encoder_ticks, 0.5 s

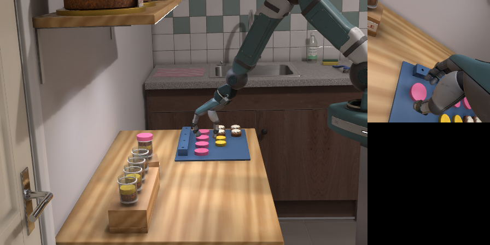R joints 53 36 115 -8 0, 397 -430 91, 0 0 -100, 59 -80 0, 49, tips 15 15 124, 21 78 125, 4 79 125. Torso joints 696. Base. Camera 1238 1236 643, -40 -88 -26, -91 42 -3
2656,2457,3361,1953,2050,49,15,15,124,21,78,125,4,79,125,696,0,0,2048

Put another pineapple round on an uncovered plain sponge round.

2790,2529,3311,1933,2049,49,16,14,124,21,79,125,4,79,125,696,0,0,2048
